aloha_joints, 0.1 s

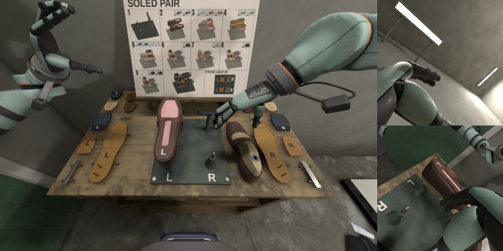R joints 148 79 -119 119 -47 54 116, 446 -119 172, 1 1 -100, 0 100 1, 81, tips 13 -10 103, 18 90 104, 3 89 106. L joints 58 77 -29 98 11 70 61, 513 204 330, -1 -100 0, 0 0 -100, 81, tips 13 10 103, 18 -89 104, 4 -90 105. Torso joints 121. Base. Head 0 33. Camera 238 1 417, 64 0 -77, 0 -100 0
[1.011, 1.344, -0.499, 1.706, 0.199, 1.220, 1.059, 1.00, 0.013, 0.010, 0.103, 0.018, -0.089, 0.104, 0.004, -0.090, 0.105, 2.586, 1.385, -2.085, 2.073, -0.817, 0.936, 2.023, 1.00, 0.013, -0.010, 0.103, 0.018, 0.090, 0.104, 0.003, 0.089, 0.106, 0.121, 0.000, 0.000, 0.000, 0.002, 0.569]

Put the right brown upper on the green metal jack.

[1.014, 1.347, -0.497, 1.708, 0.202, 1.218, 1.061, 1.00, 0.013, 0.010, 0.103, 0.018, -0.089, 0.105, 0.004, -0.090, 0.105, 2.573, 1.532, -2.100, 2.106, -0.908, 1.040, 1.965, 1.00, 0.013, -0.010, 0.103, 0.018, 0.090, 0.104, 0.003, 0.089, 0.106, 0.119, 0.000, 0.000, 0.000, -0.001, 0.566]
